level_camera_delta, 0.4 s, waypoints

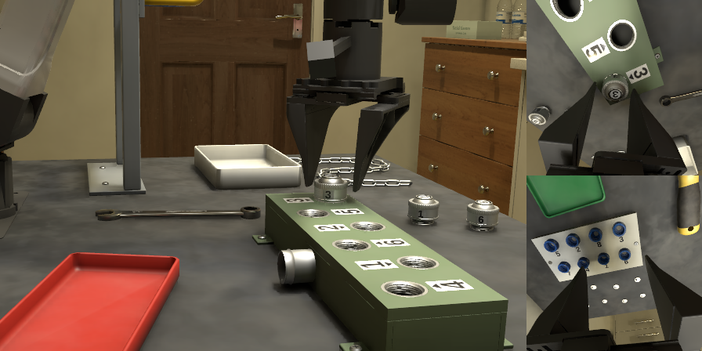R 144 89 231, -1 100 1, -21 -1 98, 75. L 69 144 694, 1 100 0, -91 1 42, 45. Camera 206, 0 20 98, 100 -2 0

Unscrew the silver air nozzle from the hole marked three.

L499500500501595499499
